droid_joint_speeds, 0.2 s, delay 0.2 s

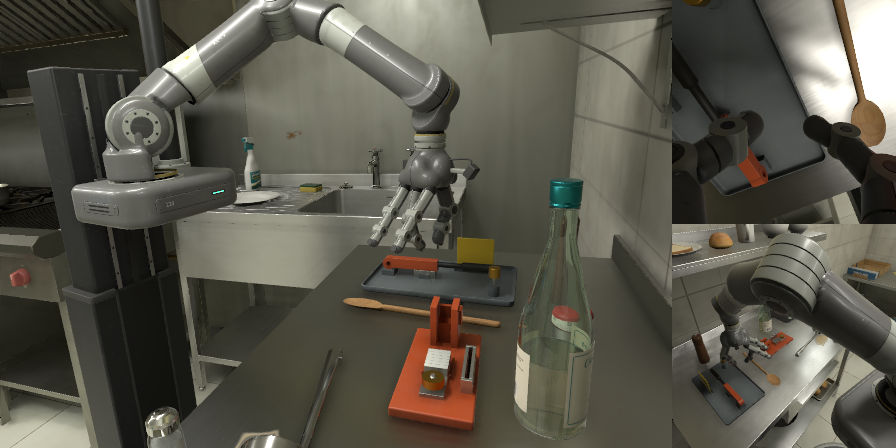R joints -61 50 -50 95 25 66 86, 583 248 126, 0 -3 -100, -31 -95 3, 32, tips 0 -29 175, 30 125 157, 0 26 178, -30 125 157. Torso joints 884. Camera 902 -577 389, -53 81 -25, 84 53 -5

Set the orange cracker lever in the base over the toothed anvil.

[-0.07, 0.10, 0.25, -0.10, -0.05, -0.19, -0.34, 0.79, 0.000, 0.000, 0.000, 0.000, 0.000, 0.000, 0.000, 0.000, 0.000, 0.000, 0.000, 0.000, 0.000]
